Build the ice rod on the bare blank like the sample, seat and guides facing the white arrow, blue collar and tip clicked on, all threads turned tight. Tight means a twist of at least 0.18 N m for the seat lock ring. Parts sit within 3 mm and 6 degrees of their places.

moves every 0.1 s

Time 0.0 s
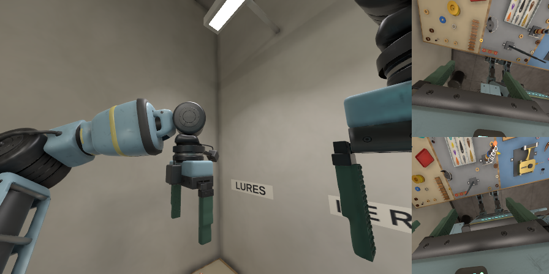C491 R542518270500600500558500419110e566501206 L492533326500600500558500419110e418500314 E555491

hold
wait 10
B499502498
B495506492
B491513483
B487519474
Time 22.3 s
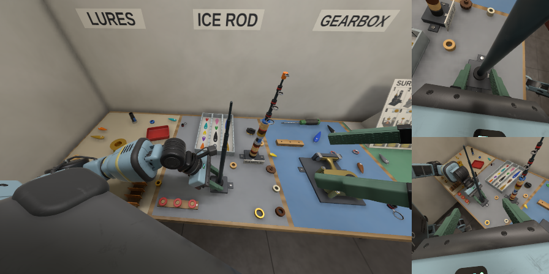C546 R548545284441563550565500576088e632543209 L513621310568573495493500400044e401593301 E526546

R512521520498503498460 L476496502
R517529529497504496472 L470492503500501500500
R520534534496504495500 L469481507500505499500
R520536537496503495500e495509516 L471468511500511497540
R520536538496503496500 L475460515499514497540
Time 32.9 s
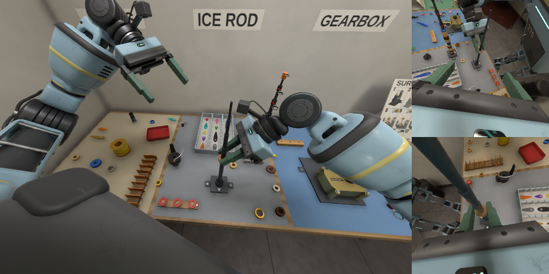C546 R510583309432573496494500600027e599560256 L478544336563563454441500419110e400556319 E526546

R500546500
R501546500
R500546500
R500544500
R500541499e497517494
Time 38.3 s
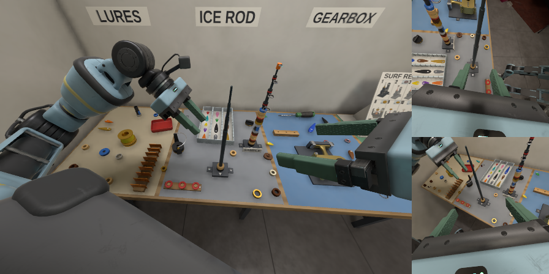C546 R541544291455563563582500558109e628539221 L497566325565573481472500404046e397562315 E526546

hold
hold
hold
L500505496
L500511490500499500500
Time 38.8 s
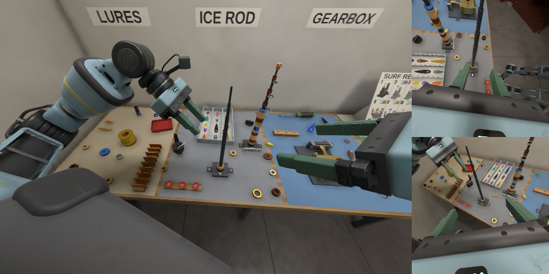C546 R541543291455563564582500558109e628539221 L497566325565573481472500404046e396562315 E526546

L502521481500498501500
L506530474500497501500
L511535471500496501500
L516537471501495502500
L521537472501494503500
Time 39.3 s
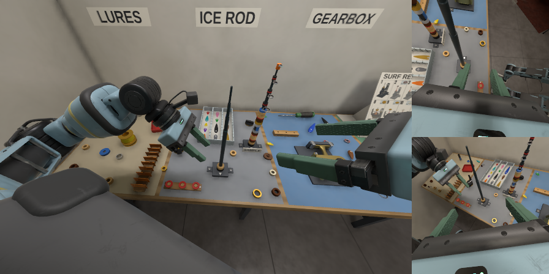C546 R541543291455563564582500558109e628539222 L501582312565575486478500402046e395568312 E526546

L525535474500494503500
L529533477500494503500
L533532479501494503500
L536529482501493503500
L539527485501492503500
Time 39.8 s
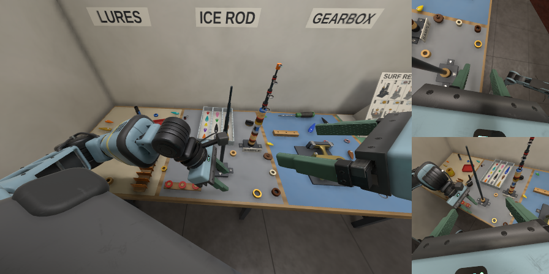C546 R541543291455563564582500558109e628539222 L518599299562579493489500401046e412582314 E526546

L543523489500491503500
L546519493500491504500
L548515497500490504500
L549511501500490503500
L548506506500490502500
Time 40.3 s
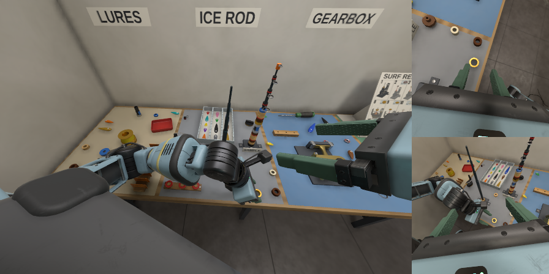C546 R541543291455563564582500558109e628539222 L543609296557582503507499400046e442591313 E526546

L544503510500491502500
L536503511500492502500
L527503510500494501500
L516503507
L507504504
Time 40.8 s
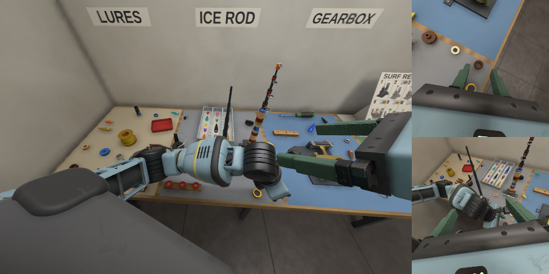C546 R541543291455563564582500558109e628539222 L560612301553584510519500402046e459589310 E526546

L502503502
hold
hold
hold
hold
L502502500501499498500
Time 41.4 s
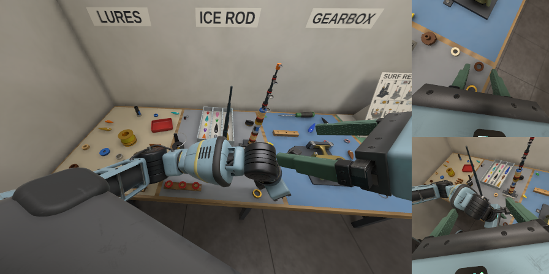C546 R541543291455563564582500558109e628539222 L561612301554584510519500402046e460590310 E526546

L504506501501499496500
L506512502501500492500
L509516503502501490500e487512494
L509520503502500491500e489512493
L508520502502500493500
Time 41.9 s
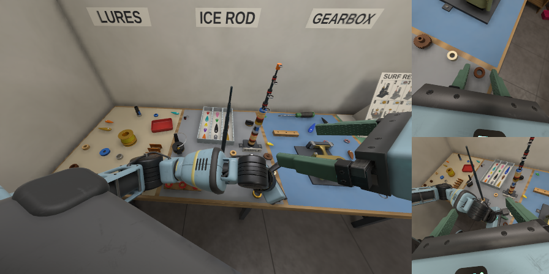C546 R541544291455563564582500558109e628539221 L564620302565575513519500402046e455595307 E526546

L505516501501500496500
L503509501500500498500
hold
L500501500
L500500500500500500478
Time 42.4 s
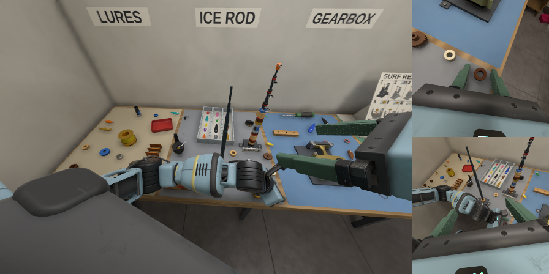C546 R541544291455563564582500558109e628539222 L565624302567573513519500402046e454597305 E526546

hold
hold
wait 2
L500500500500500500496
L500499500
L500493499
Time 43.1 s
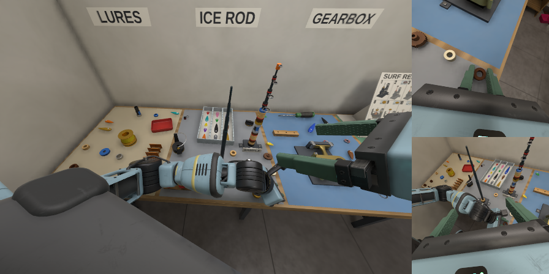C546 R541544291455563564582500558109e628539222 L565623302567573513519500402027e454597305 E526546

L498484500
L490472500500501500500
L480462501500502500500
L470459500500503500500
L464461499500503501500
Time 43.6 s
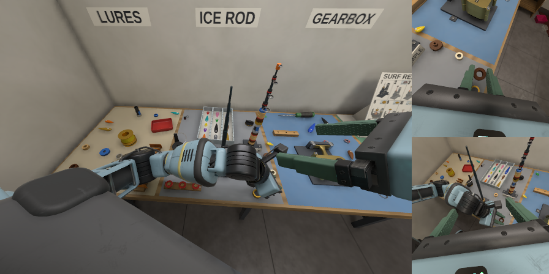C546 R541544291455563564582500558109e628539221 L556606303567573511516500401027e450593311 E526546

L461461498500504501500e473482517
L462461497500504500500e473480516
L463459496500504500500
L465458496500504501500
L467456496500504501500
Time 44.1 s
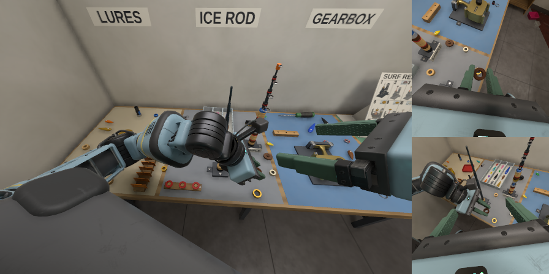C546 R541544291455563564582500558109e628539221 L536584301568573507510501400027e437582318 E526546

L470454497499504500500
L473453499499503500500
L475451501500502500500
L478450503
L481449506
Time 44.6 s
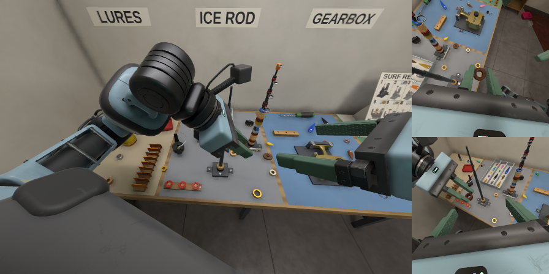C546 R541544291455563564582500558109e628539221 L523558301568573504506500400027e432567325 E526546

L484449511
L487449516500499500500
L490452523500497500500
L493456529500495500500
L497464536500493500500
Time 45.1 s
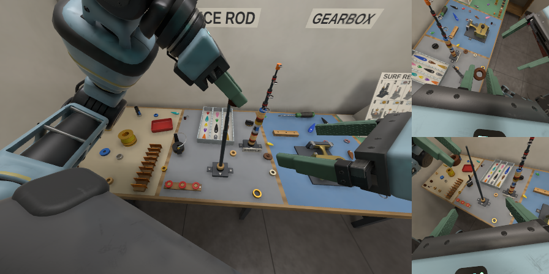C546 R541544291455563564582500558109e628539222 L517532313568573507511500401027e432550328 E526546

L499473540500493500500
L500489534500494500500
L501501524500495500500
L501507513
L500506504
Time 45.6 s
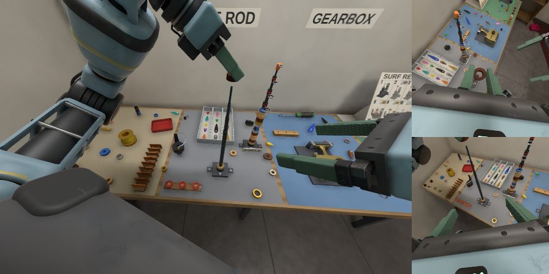C546 R541544291455563564582500558109e628539221 L517530327567574513519500402027e431546329 E526546

hold
L500501500
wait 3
L500502500
L501505500
L501508500
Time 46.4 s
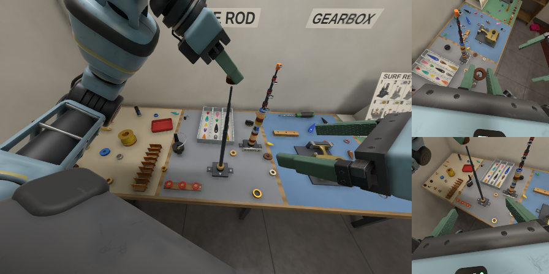C546 R541544291455563564582500558109e628539222 L517531327567573513519500402027e431548329 E526546

L500512500
L499522500
L500531500
L500540500
L500544500
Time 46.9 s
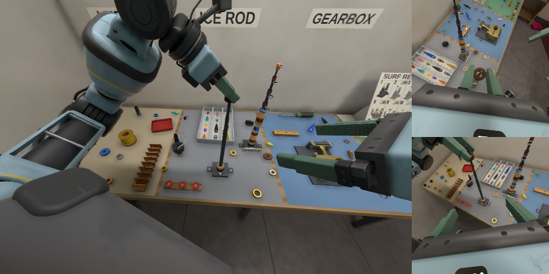C546 R541544291455563564582500558109e628539222 L517544327567573513519500402027e426557327 E526546

L500545500
L500541500
L500532500
L499523500
L500514500
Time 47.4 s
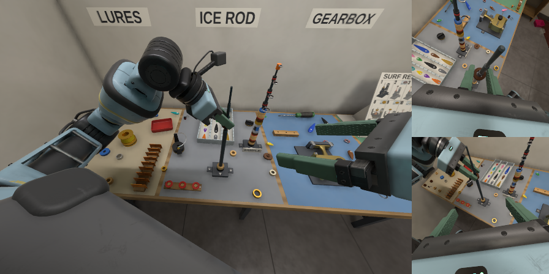C546 R541544291455563564582500558109e628539221 L517564327567573513519500402027e419569322 E526546

L500507500
L500503501
hold
hold
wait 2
L500500499501500500500
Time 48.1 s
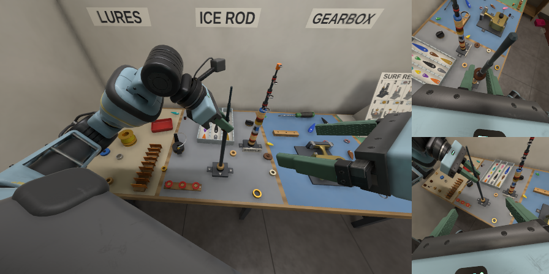C546 R541544291455563564582500558109e628539222 L517566327567574513519500402027e418570322 E526546

L500502499
L500506499
L500510500
L500520500
L500531500
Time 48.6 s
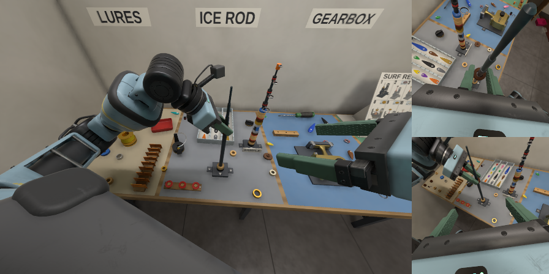C546 R541544291455563564582500558109e628539222 L517571326566574513519501402027e417573320 E526546

L500541500
L500547500
L499551500
L499551500500499500500e486518484
L500549501
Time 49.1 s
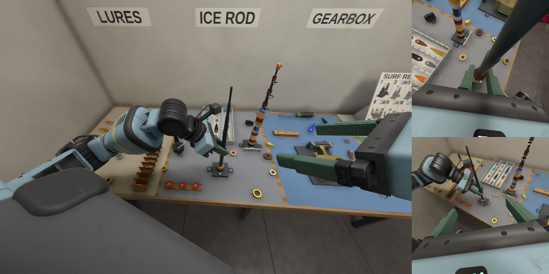C546 R541544291455563564582500558109e628539221 L517595326566573514519501402027e410584312 E526546

L500546501
L499538500
L499528500
L500518501
L500509501
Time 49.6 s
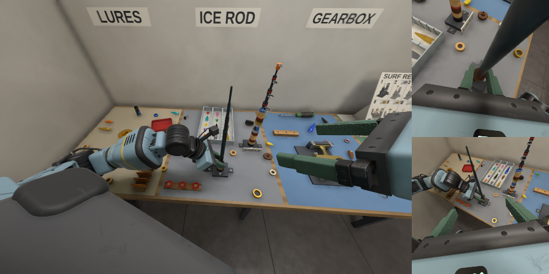C546 R541543291455563564582500558109e628539222 L517613326567573514519501402027e406590306 E526546

hold
hold
L500501500500500501516
hold
L500501500
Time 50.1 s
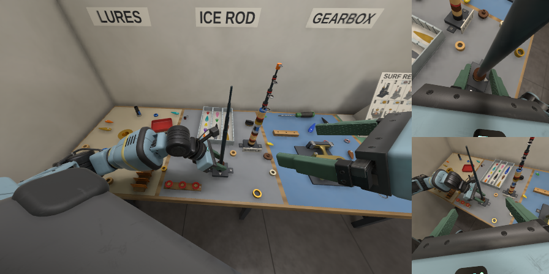C546 R541543291455563564582500558109e628539222 L517614326566574514519501402042e407590306 E526546

hold
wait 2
L496499500
L490498498
L482497496499500499500
L474495494
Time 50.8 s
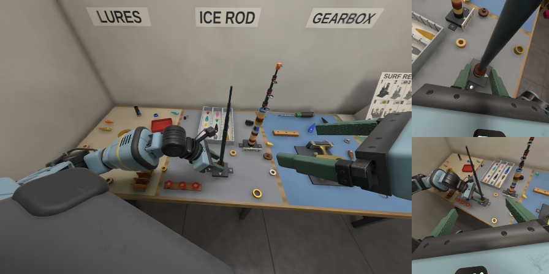C546 R541543291455563564582500558109e628539221 L512613325566574513519500402043e402589305 E526546

L466494493499503501500
L460495491500508503500
L457495490500512503497
L455493490499515504500
L454490489499516506500
